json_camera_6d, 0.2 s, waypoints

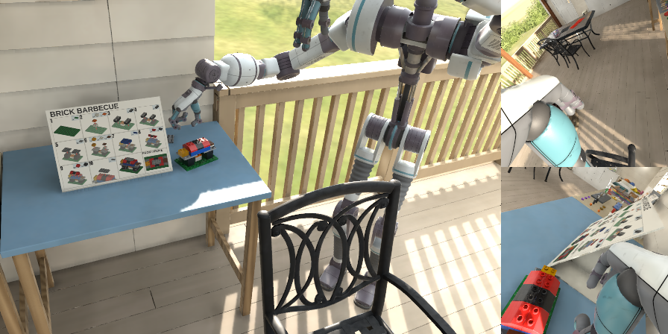R -271 -166 1837, -5 86 50, -84 24 -49, 28, tips 24 24 134, 25 92 136, 9 54 91. L 158 -332 1100, -7 83 56, 53 -44 72, 119, tips 21 14 152, 30 -130 154, 6 -130 154. Base. Camera 1803, 7 -83 -56
{"right": {"position": [-0.271, -0.166, 1.837], "rotation": [0.544, 0.445, -0.712, -0.838, 0.236, -0.493], "gripper": 0.028, "thumb": [0.024, 0.024, 0.134], "index": [0.025, 0.092, 0.136], "middle": [0.009, 0.054, 0.091]}, "left": {"position": [0.158, -0.332, 1.100], "rotation": [-0.842, -0.349, 0.411, 0.535, -0.440, 0.721], "gripper": 0.119, "thumb": [0.021, 0.014, 0.152], "index": [0.030, -0.130, 0.154], "middle": [0.006, -0.130, 0.154]}, "base": [0.000, 0.000, 0.000]}

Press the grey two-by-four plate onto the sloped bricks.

{"right": {"position": [-0.293, -0.179, 1.879], "rotation": [0.489, 0.430, -0.759, -0.870, 0.187, -0.455], "gripper": 0.030, "thumb": [0.024, 0.023, 0.133], "index": [0.025, 0.094, 0.135], "middle": [0.009, 0.054, 0.092]}, "left": {"position": [0.158, -0.332, 1.100], "rotation": [-0.842, -0.348, 0.412, 0.535, -0.441, 0.721], "gripper": 0.119, "thumb": [0.021, 0.013, 0.152], "index": [0.030, -0.130, 0.154], "middle": [0.006, -0.130, 0.154]}, "base": [0.000, 0.000, 0.000]}
